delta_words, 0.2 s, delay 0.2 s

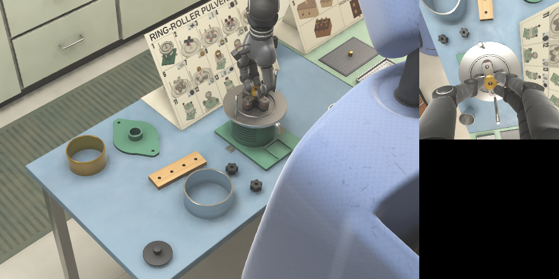R 145 1176 1359, 0 100 0, -47 0 88, 19, tips 0 -21 176, 15 20 177, -15 20 178. Base. Camera 1360, 1 71 70, 100 -1 0

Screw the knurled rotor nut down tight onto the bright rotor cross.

R left 1 near 1 cw 9 close 15t500508497i500495498m500494498 B500500500
